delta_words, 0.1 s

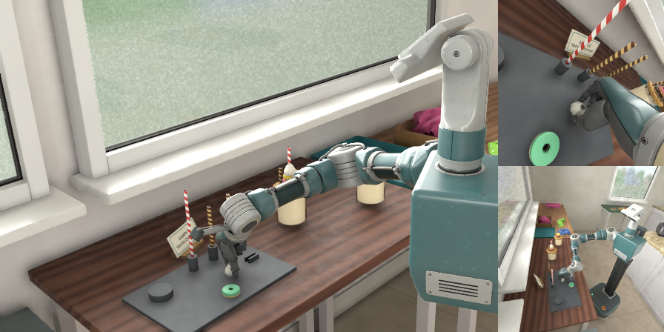R -93 791 1313, 8 100 4, -36 -1 93, 18, tips 15 23 125, 15 69 126, 7 43 74, -10 41 66, -22 39 60. Base. Camera 816, -2 37 93, 100 6 0

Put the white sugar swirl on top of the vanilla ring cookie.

R right 1 down 1 near 1 tipaway 0 close 16t500506499i500493500m500500500r500500500l500500500
